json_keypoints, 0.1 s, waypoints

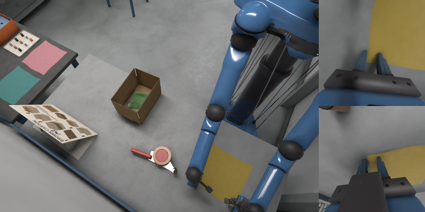R 653 -91 15, -4 18 -98, -100 -1 4, 30. L 656 125 15, -4 -17 -98, -100 0 4, 31. Base. Camera 820 -169 1239, -34 -26 -90, -52 85 -5
{"right": {"points": [658.7, -112.6, 133.2, 678.5, -91.2, 14.1, 628.3, -91.6, 16.3]}, "left": {"points": [660.7, 146.1, 133.1, 630.7, 125.2, 16.0, 681.4, 125.2, 14.1]}, "base": [0.0, 0.0, 0.000]}

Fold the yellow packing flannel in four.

{"right": {"points": [658.8, -112.3, 130.8, 678.3, -91.0, 11.7, 628.2, -91.3, 14.0]}, "left": {"points": [660.5, 145.9, 130.8, 630.4, 125.0, 13.8, 681.0, 125.0, 11.7]}, "base": [0.2, 0.2, 0.000]}
